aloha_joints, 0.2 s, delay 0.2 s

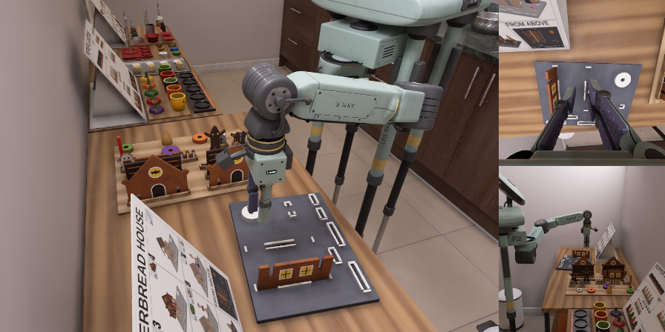R joints -67 108 79 82 74 103 8, 730 221 153, 0 0 -100, -45 -89 0, 21. Torso joints 574. Base. Camera 1080 579 618, -53 -61 -59, -77 64 3
[-1.174, 1.880, 1.373, 1.439, 1.286, 1.800, 0.137, 0.18, 0.574, 0.000, 0.000, 0.000]

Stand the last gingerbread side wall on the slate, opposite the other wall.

[-1.048, 1.915, 1.366, 1.518, 1.229, 1.779, -0.099, 0.18, 0.574, 0.000, 0.000, 0.000]
